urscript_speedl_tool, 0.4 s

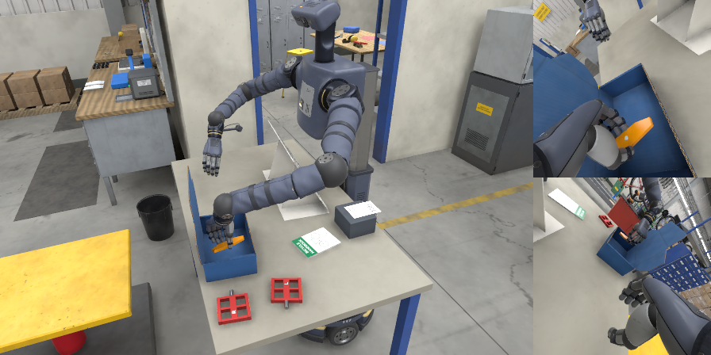R -255 766 1361, -16 98 -10, 7 -9 -99, 52, tips 15 13 124, 21 80 126, 4 80 125, -12 81 121, -28 83 109. L -171 801 938, 3 100 -8, 44 -8 -89, 25, tips 15 -20 125, 21 -61 126, 4 -60 125, -12 -58 122, -28 -56 109. Base. Camera 1720, -2 51 86, 100 5 0

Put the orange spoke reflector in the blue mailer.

speedl(in_tool([0.000, 0.000, 0.000, 0.00, 0.00, 0.00]), a=5) # right
rq_move(117) # right
set_thumb([0.000, 0.000, 0.000]) # right
set_index([0.000, 0.000, 0.000]) # right
set_middle([0.000, 0.000, 0.000]) # right
set_ring([0.000, 0.000, 0.000]) # right
set_little([0.000, 0.000, 0.000]) # right
speedl(in_tool([-0.003, -0.011, 0.142, 0.00, 0.01, -0.02]), a=5) # left
rq_move(228) # left
set_thumb([0.000, 0.000, 0.000]) # left
set_index([0.000, 0.000, 0.000]) # left
set_middle([0.000, 0.000, 0.000]) # left
set_ring([0.000, 0.000, 0.000]) # left
set_little([0.000, 0.000, 0.000]) # left
set_base([0.000, 0.000, 0.000])
